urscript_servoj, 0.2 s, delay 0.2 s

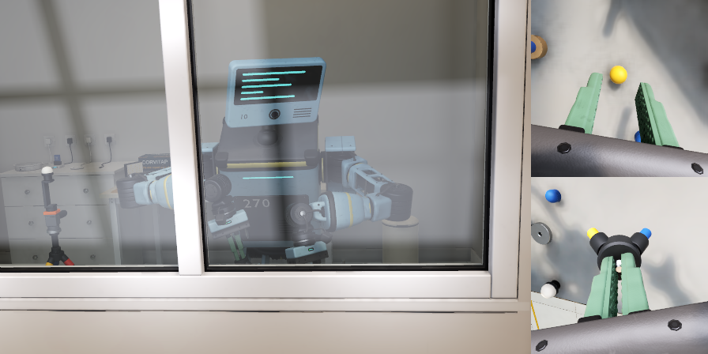R joints 119 31 -83 106 -87 80 -122, 489 -57 136, 0 27 -96, 28 -92 -26, 6. L joints 110 32 -85 103 63 -97 109, 545 158 58, 23 18 -96, 63 -77 0, 34. Torso joints 329. Base. Camera 2051 221 643, -98 -12 -17, -11 99 -4
servoj([2.0789, 0.5460, -1.4571, 1.8460, -1.5217, 1.4015, -2.1336]) # right
rq_move(241) # right
servoj([1.9140, 0.5508, -1.4822, 1.7984, 1.1024, -1.6853, 1.9041]) # left
rq_move(177) # left
set_torso([0.329])
set_base([0.000, 0.000, 0.0000])

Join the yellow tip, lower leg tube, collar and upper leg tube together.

servoj([2.0237, 0.7397, -1.2972, 1.8655, -1.3359, 1.2781, -2.3860]) # right
rq_move(255) # right
servoj([1.9113, 0.5548, -1.4832, 1.8014, 1.1005, -1.6812, 1.9039]) # left
set_torso([0.330])
set_base([0.000, 0.000, -0.0002])
